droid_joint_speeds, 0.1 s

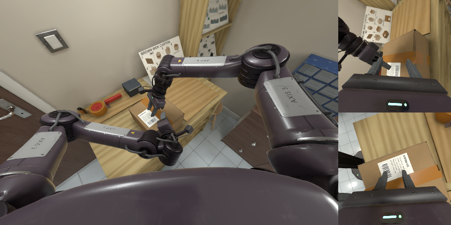R joints 94 14 -109 79 -54 24 49, 494 57 988, -16 39 -91, 93 37 0, 41. L joints 64 22 -105 126 -9 -104 44, 404 -22 1028, 86 0 -50, -47 -35 -81, 66. Torso joints 815. Base. Head -6 56. Camera 127 -7 1514, 55 -6 -83, -10 -99 0

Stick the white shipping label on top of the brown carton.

[0.23, -0.01, -0.03, -0.38, -0.21, 0.41, -0.27, 0.33, 0.00, 0.00, 0.00, 0.00, 0.00, 0.00, 0.00, 0.40, 0.000, 0.000, 0.000, 0.00, 0.00, 0.00]
